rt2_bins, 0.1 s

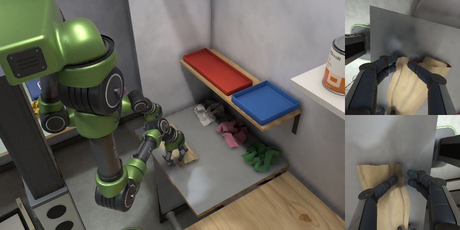R 393 -12 920, 0 0 -100, -100 0 0, 21, tips 0 -19 146, 12 19 146, -12 18 146. L 403 200 920, 0 0 -100, 99 11 0, 20, tips 0 19 145, 12 -18 147, -12 -18 147. Base. Camera -50 -884 1997, 35 68 -64, 86 -50 -7

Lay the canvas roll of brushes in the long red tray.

0 128 127 132 128 128 128 174 128 128 128 128 128 128 128 128 128 127 128 132 128 128 128 176 128 128 128 128 128 128 128 128 128 128 128 128
